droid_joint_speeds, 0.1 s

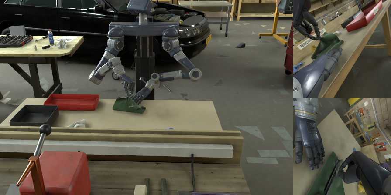R joints 42 43 -63 111 53 -82 -38, 462 -76 931, 32 -7 -94, 23 97 0, 0, tips 15 40 123, 16 54 124, 7 45 63, -11 43 56, -22 42 51. L joints 53 44 -133 115 -17 -50 73, 334 -27 786, 17 -23 -96, -79 54 -27, 28, tips 55 -104 75, 27 -143 97, 4 -150 106, -17 -145 97, -39 -123 85. Torso joints 561. Base. Camera 2239 151 1744, -90 -5 -43, -6 100 -1

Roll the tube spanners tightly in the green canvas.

[0.02, -0.01, 0.05, -0.03, 0.07, 0.02, -0.03, 1.00, 0.000, 0.000, 0.000, 0.000, 0.000, 0.000, 0.000, 0.000, 0.000, 0.000, 0.000, 0.000, 0.000, 0.000, 0.000, -0.05, -0.03, 0.06, -0.04, 0.03, 0.00, -0.02, 0.70, 0.000, 0.000, 0.000, 0.000, 0.000, 0.000, 0.001, -0.002, -0.012, 0.000, 0.000, 0.000, 0.000, 0.000, 0.000, 0.000, 0.000, 0.000, 0.00]
